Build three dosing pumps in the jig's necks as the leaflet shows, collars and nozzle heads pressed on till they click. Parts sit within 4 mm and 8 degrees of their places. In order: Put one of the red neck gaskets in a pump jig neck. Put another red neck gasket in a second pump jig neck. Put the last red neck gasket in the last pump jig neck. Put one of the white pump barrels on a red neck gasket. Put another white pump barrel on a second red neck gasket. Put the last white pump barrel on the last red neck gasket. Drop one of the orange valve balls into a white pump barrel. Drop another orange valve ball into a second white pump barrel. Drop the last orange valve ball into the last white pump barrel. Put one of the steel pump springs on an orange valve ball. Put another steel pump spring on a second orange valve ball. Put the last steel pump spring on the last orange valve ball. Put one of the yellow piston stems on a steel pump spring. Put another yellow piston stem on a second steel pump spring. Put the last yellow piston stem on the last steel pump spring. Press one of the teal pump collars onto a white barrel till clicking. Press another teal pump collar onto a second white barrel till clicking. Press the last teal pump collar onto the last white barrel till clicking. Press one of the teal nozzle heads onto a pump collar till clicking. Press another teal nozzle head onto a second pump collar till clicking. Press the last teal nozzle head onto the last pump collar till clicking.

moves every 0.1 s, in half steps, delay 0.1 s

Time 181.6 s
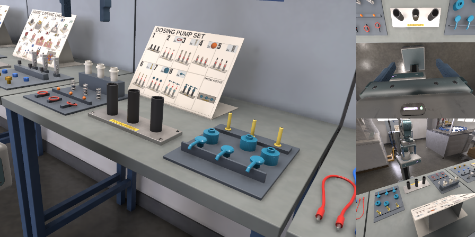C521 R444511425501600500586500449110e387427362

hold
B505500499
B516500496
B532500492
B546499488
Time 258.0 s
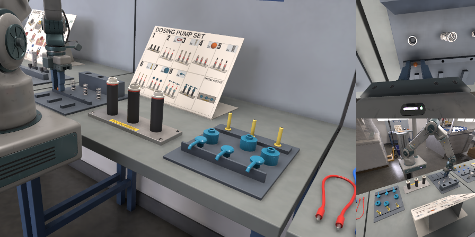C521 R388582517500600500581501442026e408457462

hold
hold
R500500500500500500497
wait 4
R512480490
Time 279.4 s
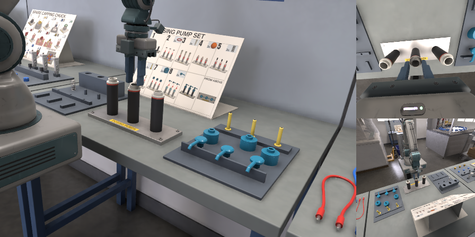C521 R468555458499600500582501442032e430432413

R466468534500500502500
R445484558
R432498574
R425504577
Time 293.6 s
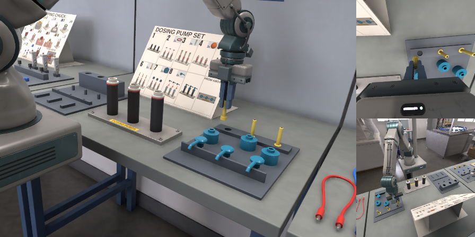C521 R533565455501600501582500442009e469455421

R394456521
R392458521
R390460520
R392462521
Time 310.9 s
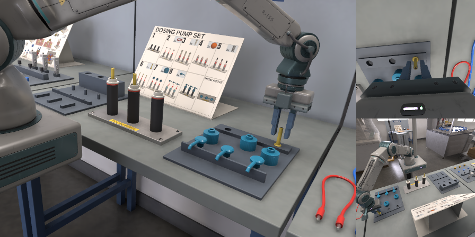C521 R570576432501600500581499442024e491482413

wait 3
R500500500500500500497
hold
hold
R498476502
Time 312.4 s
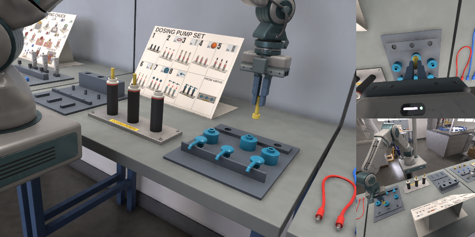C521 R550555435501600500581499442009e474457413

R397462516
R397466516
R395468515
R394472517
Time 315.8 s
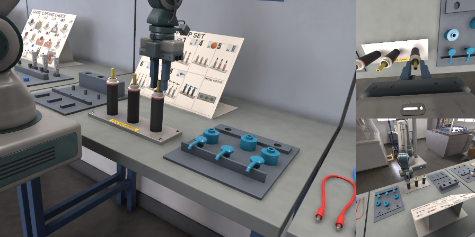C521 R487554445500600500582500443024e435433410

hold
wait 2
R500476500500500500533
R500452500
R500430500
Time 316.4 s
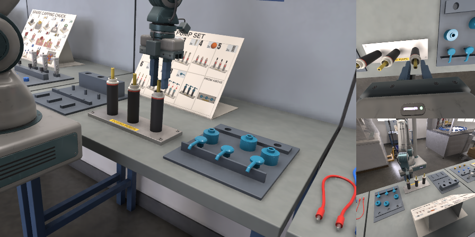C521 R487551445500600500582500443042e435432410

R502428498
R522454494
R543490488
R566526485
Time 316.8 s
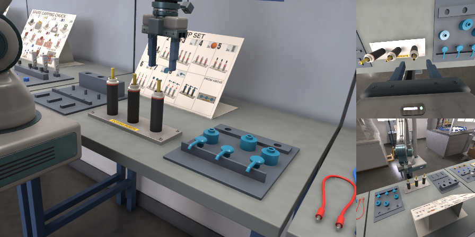C521 R489539444500600500582500443057e428430405

R581546482
R586558479e585532522
R586562477e587538516
R582566478
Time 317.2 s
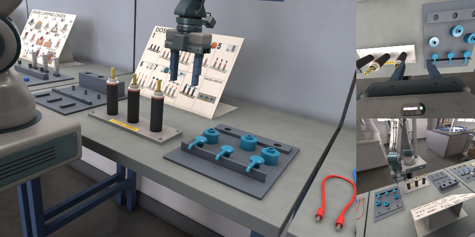C521 R505549440499600500582501443057e442435409

R577568481
R571570484
R560570484
R539558490
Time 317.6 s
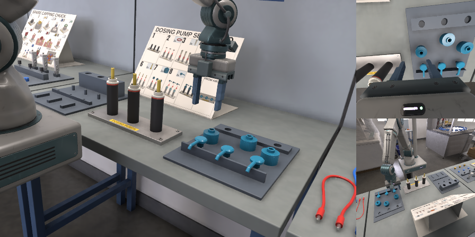C521 R522565436499600500582501443057e462447413

R519544496
R506522499
hold
R500500500
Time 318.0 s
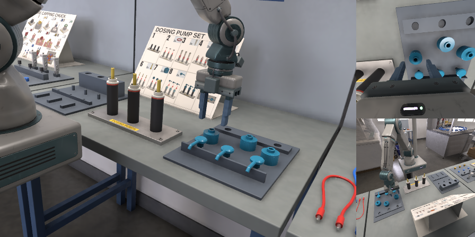C521 R525571435499600500582501443057e466450413

hold
hold
hold
hold
R500524500498500498500
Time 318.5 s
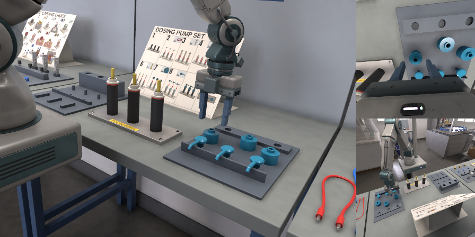C521 R525571435500600500582501443057e466450414

R500548500
R500560502
R500550502500502500500
R500528500
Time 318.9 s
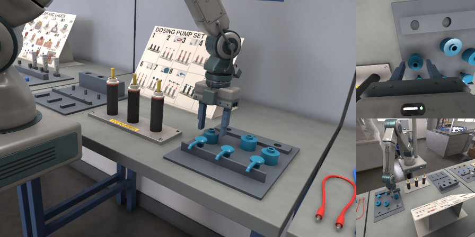C521 R525580435500600500582499442057e470454415

hold
R500500500
hold
hold
R500500500500500500473
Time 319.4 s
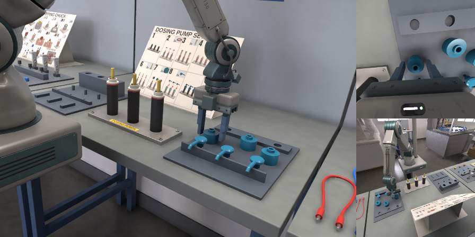C521 R525582435500600500581499442057e472456416

hold
hold
hold
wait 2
R498472502
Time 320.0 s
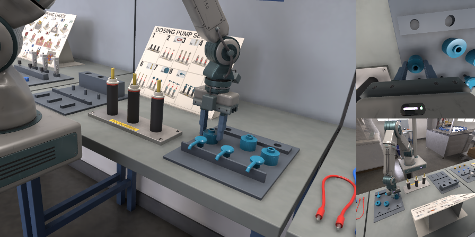C521 R525582435500600500581499442042e472456416

R495442503
R484410507
R469398512
R453394521
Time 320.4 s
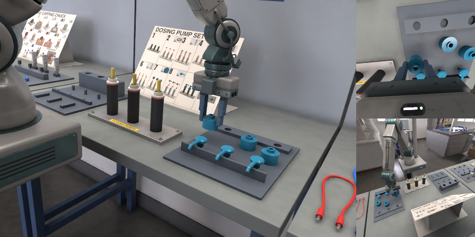C521 R523569436501600500581499442042e466450415

R439402528
R427414536
R418426540
R409438545
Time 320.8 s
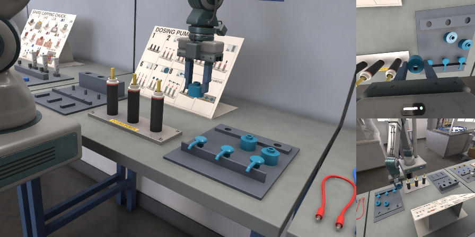C521 R510550442501600499581499442042e449438412

R403446545
R399456547
R396464548
R396474550
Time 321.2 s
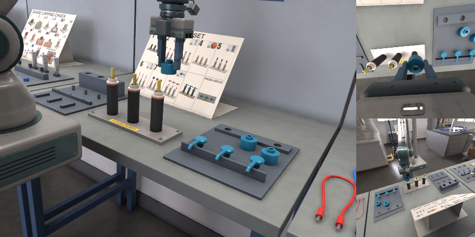C521 R490539452501600499581499442042e433432409

R393480552
R393488552
R393494552
R396504550
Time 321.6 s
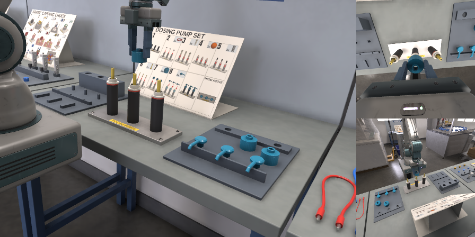C521 R468536462501600499581499442042e422429406

R405514546
R430524533
R460528518
R484520507
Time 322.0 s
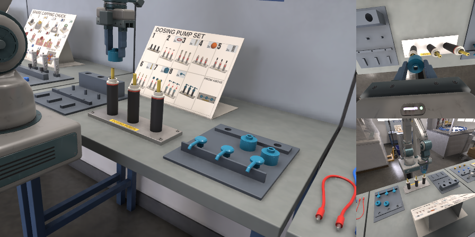C521 R450540471501600499581499442042e418429408

R496508501
hold
R500500500
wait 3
R500524500502498500500
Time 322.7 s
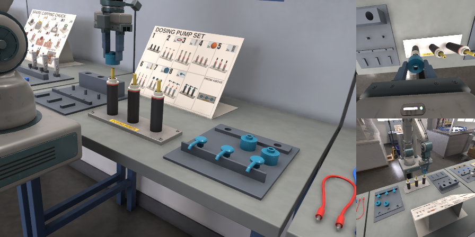C521 R449541471501600499581499442042e419429409

R500548500
R502556500
R500550500
R500546500
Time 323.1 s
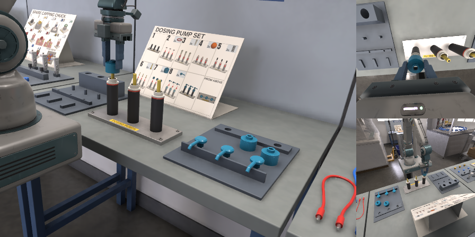C521 R450548471500600500582500443042e422430413

R500544500
R500530500
R500514500
R500506500
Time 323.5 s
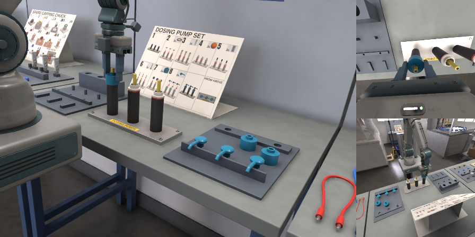C521 R449557471500600500582500443042e426432418

hold
hold
hold
R500504500
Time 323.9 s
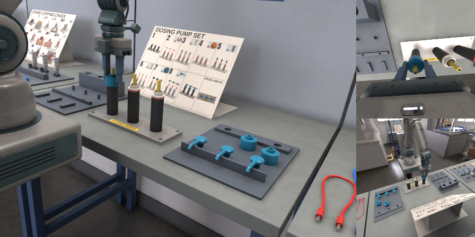C521 R449558471500600500582500443042e426432419

R500510500
R500514500
R500518500
R500520500
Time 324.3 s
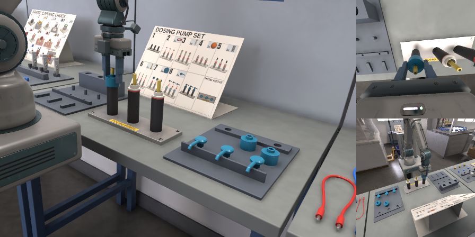C521 R449558471501600501582500443042e426432419

R502514500
R502502500
R500488500
R500484500
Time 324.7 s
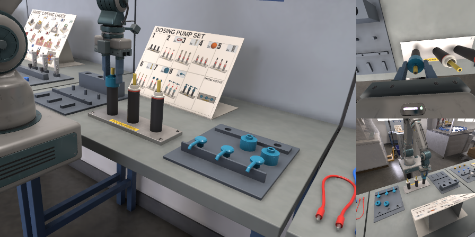C521 R449558471500600500582500443042e426432419

hold
hold
hold
hold
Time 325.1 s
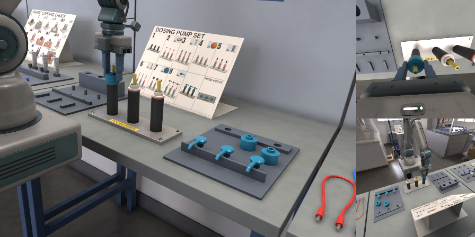C521 R449556471500600500582500443042e425432418

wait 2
R500508500
R500514500
R500512500
hold
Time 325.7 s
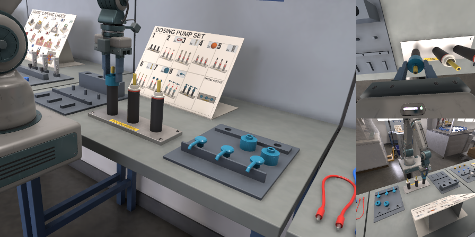C521 R449558471500600500582500443042e426432419

hold
hold
hold
R500502500500500500515
hold
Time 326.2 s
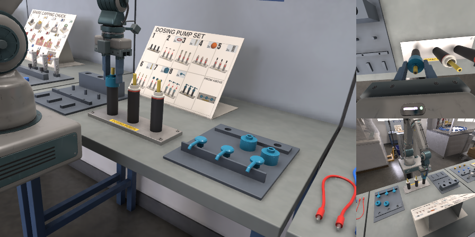C521 R449558471500600500582500443042e426432419

hold
hold
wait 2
R500472500
R502446500
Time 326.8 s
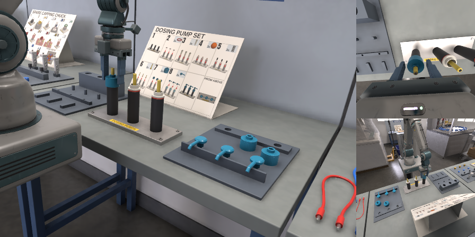C521 R449558471500600500582500443057e426432419

R513428497
R529430490
R560448476
R587472463
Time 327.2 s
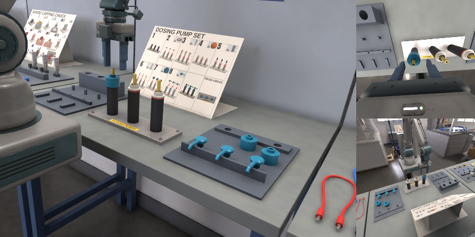C521 R452546470501600500582500443057e421430411

R603494456
R609506455
R607514455500500500500
R607518455
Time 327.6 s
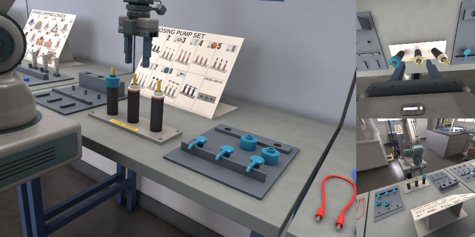C521 R471543462500600500582500443057e426430410

R607520455
R605524454
R605526456
R605528456
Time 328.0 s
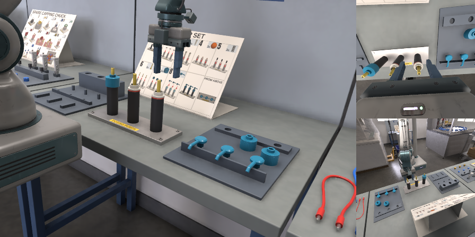C521 R496547452500600501582501443057e441435413

R605530456
R603532456e576536497
R603536456
R603538456
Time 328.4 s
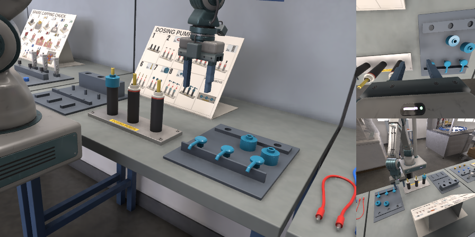C521 R515553444500600500582501443057e452440413

R601540457
R598540459
R594544460
R585546464
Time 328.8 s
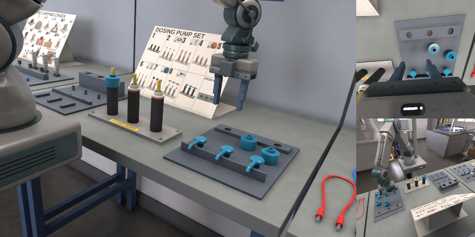C521 R536561435500600501582501443057e468451412

R562544474
R536538485
R513522495
R504508499
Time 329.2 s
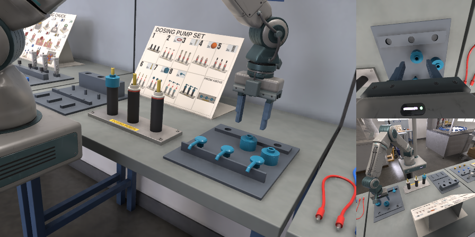C521 R549571429499600501582501442057e480462410

hold
hold
hold
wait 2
R500524502
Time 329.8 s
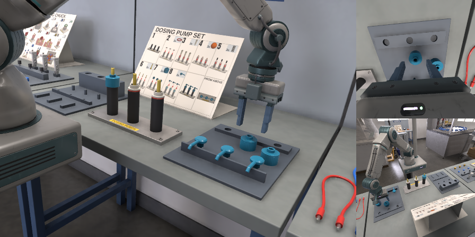C521 R549571429500600501582500442057e480462410

R500548502498500500500
R498558502
R500546502
R498526500
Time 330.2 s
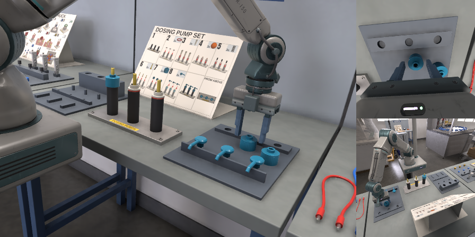C521 R549580429500600500582500442057e482466411

hold
hold
R500500500
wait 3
R500500500500502500473
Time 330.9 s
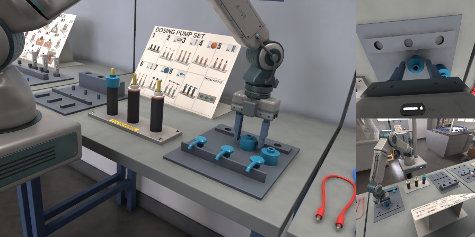C521 R549582429500600500582500442057e483468412

hold
R500500500500500500500
hold
hold
hold
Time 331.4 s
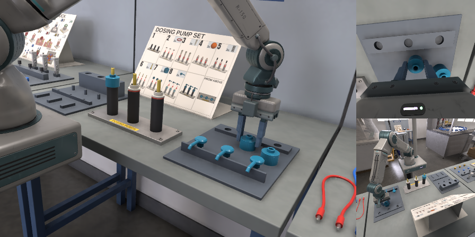C521 R549582429500600500581500442042e483468412

R493476503
R482450507
R458426516
R436422522
